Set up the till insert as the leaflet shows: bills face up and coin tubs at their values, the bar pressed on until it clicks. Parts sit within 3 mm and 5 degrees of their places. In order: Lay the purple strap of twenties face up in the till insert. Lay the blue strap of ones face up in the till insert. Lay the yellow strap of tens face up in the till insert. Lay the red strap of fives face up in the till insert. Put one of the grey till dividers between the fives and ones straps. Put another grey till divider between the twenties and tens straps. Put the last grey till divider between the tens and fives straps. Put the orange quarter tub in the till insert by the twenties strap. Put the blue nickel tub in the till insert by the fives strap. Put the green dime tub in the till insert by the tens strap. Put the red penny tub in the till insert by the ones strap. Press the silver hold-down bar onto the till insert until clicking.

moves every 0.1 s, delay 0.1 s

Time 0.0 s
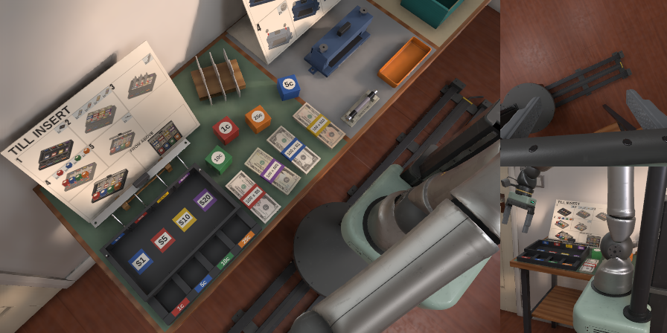C570 R527688216506594467410491457110e588598288

hold
R500501501
R498503503502497501500
R496508508504493503500
R494514513507489504500
R492518518510485505500
R489522523512480506500
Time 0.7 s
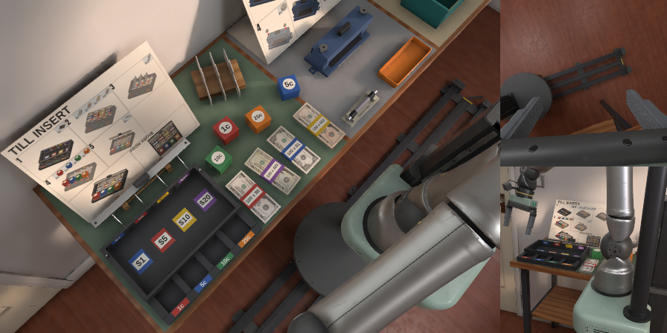C570 R525692220506597476417491445110e586598285

R487525529514475506500
R485527535516471504500e483503489
R483527539518467503500e478504490
R481527543520463501500e475505491
R480526544520459498500e473506492
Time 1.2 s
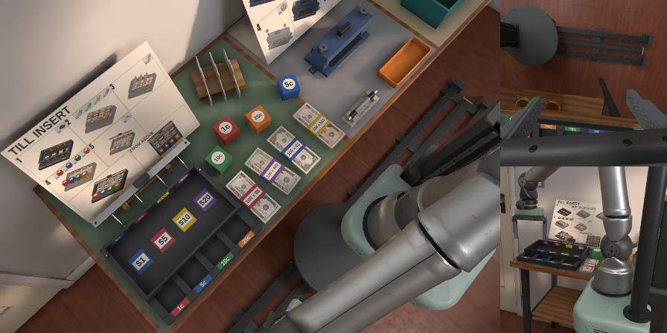C570 R518705236503600503452504412110e579600280

R478524545520456495500e471508495
R476522546520454492500e468509498
R475521544519453489500e466510502
R474520541518453486500e466511507
R472518537517452485500e466513511
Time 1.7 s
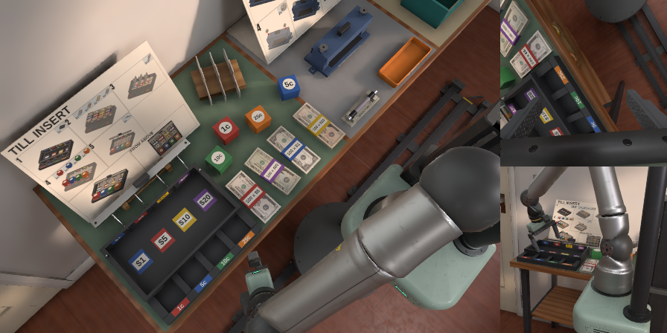C570 R504719263494591542543540419110e558605280

R471516533516452484500e468513516
R471515528515453484500e469514520
R471515523514455485500e472515524
R471513519513457486500e475515527
R472510514512460488500e479514528
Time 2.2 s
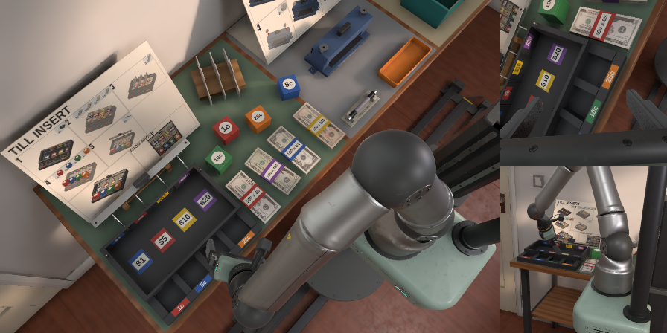C570 R488728279477581554595530497110e542613292

R473507510511463490500e482513528
R475505507510467492500e486512528
R477503505509470494500e489512528
R480501503508474496500e492510526
R483500502506478497500e495509522
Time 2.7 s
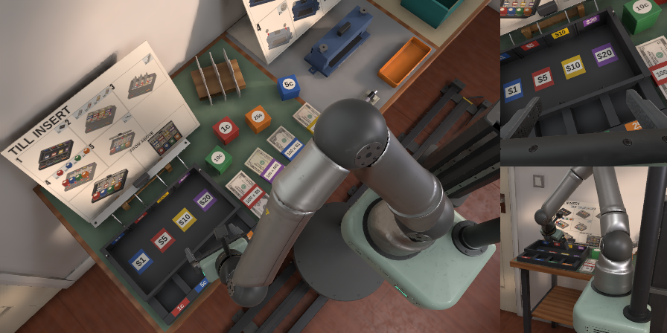C570 R475731284458577549582510556110e536619304

R486499501505483498500e497507518
R489498501505487499500e498506514
R492498501503491500500e499504510
R496499501501495500500e500502506
R499500500e499501502
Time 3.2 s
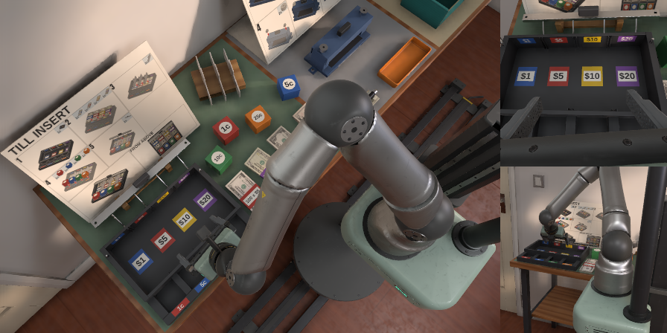C570 R468730284447574541561500579110e534622314

Re499501500
hold
hold
B499500500
B493500500
B482500500
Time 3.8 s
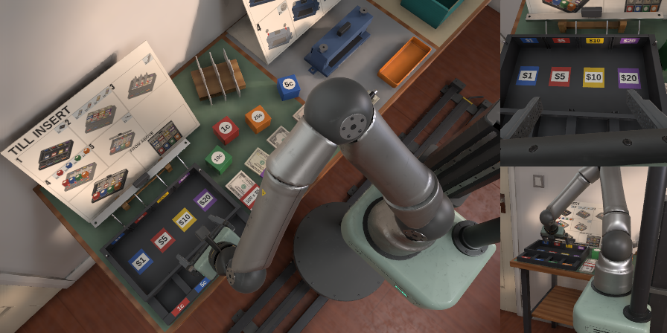C570 R468730284447574541561500579110e534623314

B470500500
B459500500
B449500500
B443499501
B438499501
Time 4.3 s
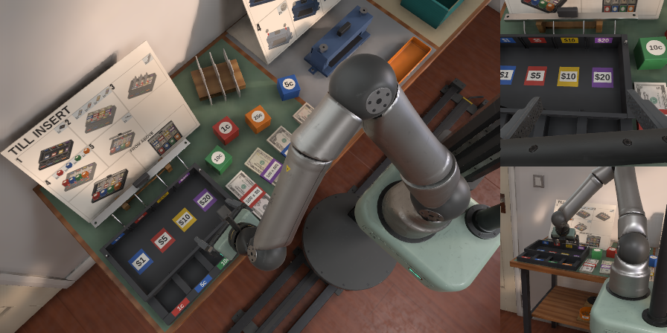C570 R483730299447574541561500579110e551623332

B436500500
B436500500
B439500500
B443500500
B450500500
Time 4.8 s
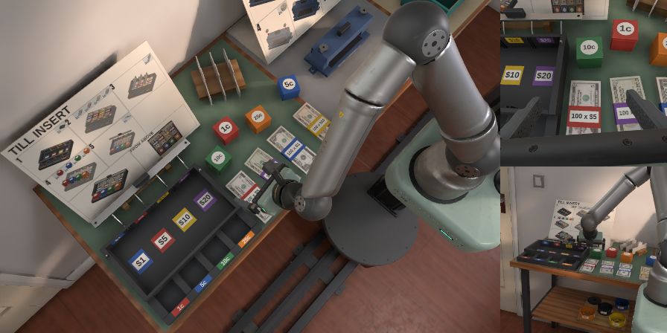C570 R507730324447574541561500579110e575622356

B459500501
B470500501
B481500500
hold
hold
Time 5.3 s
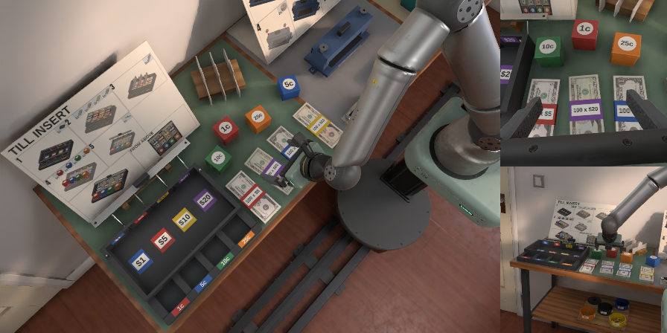C570 R519730336447574541561500580110e585622366

hold
hold
hold
hold
R499511500500500500467
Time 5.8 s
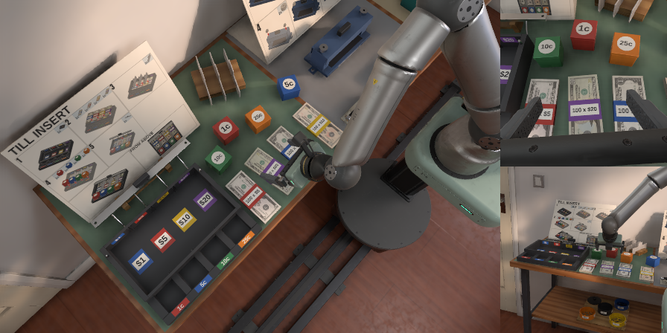C570 R519730336447574541561500579110e585622366

R498522500
R497531500
R497534500e475527501
R497535501e475529502
R497532502e479526501
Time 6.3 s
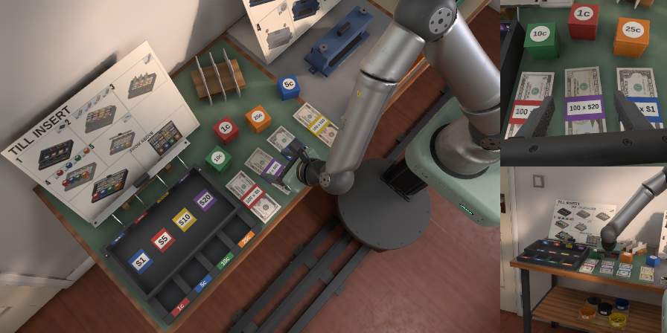C570 R518744336447574541561500579077e573634367

R498525502e485520500
R498517501e490514500
R499508500
hold
hold
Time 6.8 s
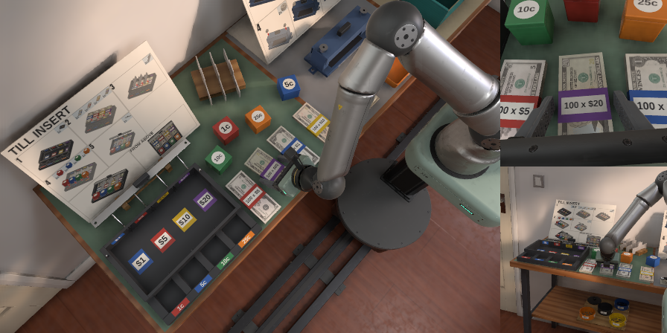C570 R517754337447574541561500579077e568641367

R501500500500500500487
hold
R500500500
hold
R500498500
R500486500
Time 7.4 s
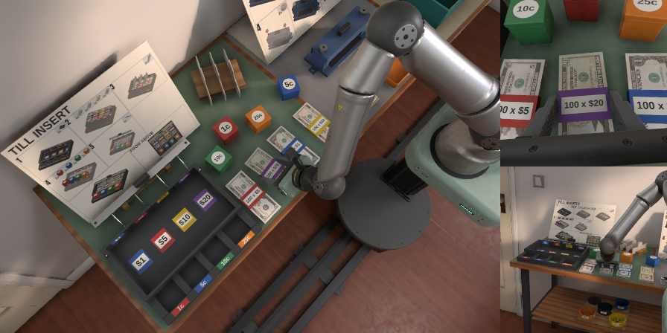C570 R517754337447574541561500579066e569641367

R499472500
R495461498e521474500
R489458494500501500500e520477498
R474470487500502500500e505493492
R460486480500503500500e486512487
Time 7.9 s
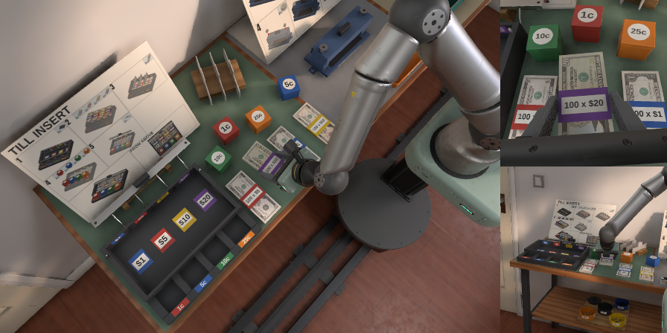C570 R515739336447574541561500579066e577630366

R452497477500504500500e476523483
R452501476500503500500e474527480
R451502476500503501500e474530478
R451502476500503501500e476531475
R452502476500503501500e478533473
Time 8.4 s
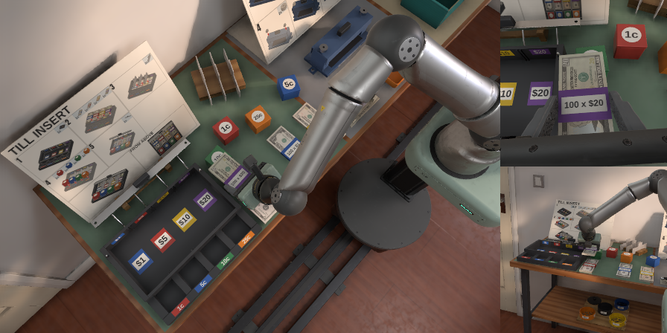C570 R490736324450574544566500575066e566642357

R454502477500503501500e480534471
R462502482501502501500e485529475
R474501487501501501500
R487500494
hold
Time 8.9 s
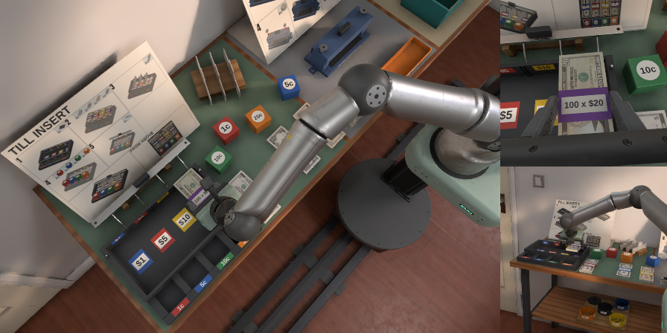C570 R467737313452574547570500571066e556658343

hold
hold
hold
hold
R499499500
hold
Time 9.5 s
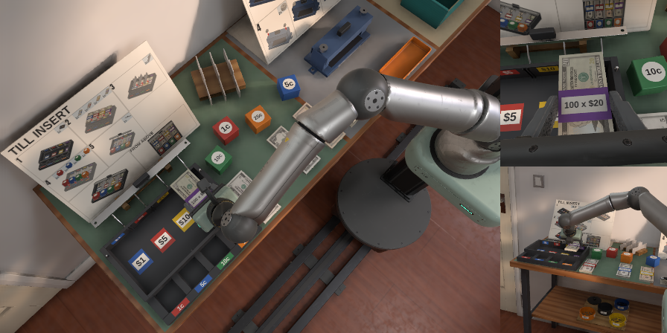C570 R467737313452574547570500572066e556658343

hold
hold
R500503498495500496500
R501506498491500491500
R500509500490500489500
R500512500490500490500
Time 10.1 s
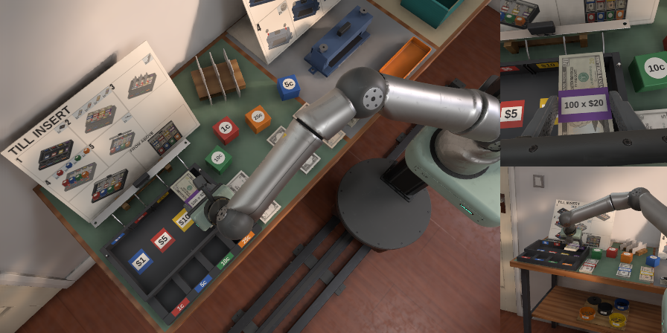C570 R467738312458581541570500572066e555661345

R499515501493500493500
R499516502496500496500
R499516500
R499513501501500501500e497510500
R500511500504500504500
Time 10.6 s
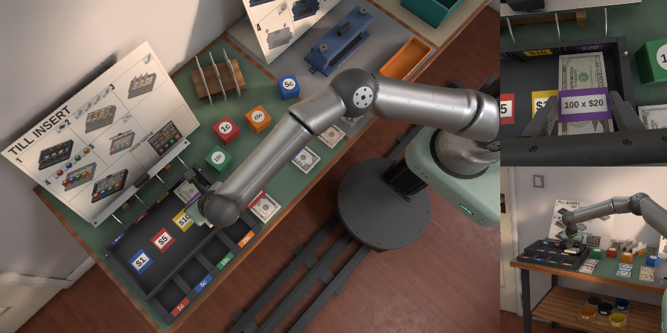C570 R466747313466588533570500571066e553667347

R501509499506500506500
R501507499507500508500
R500507499508500509500
R500507500508500508500
R500507500507500506500
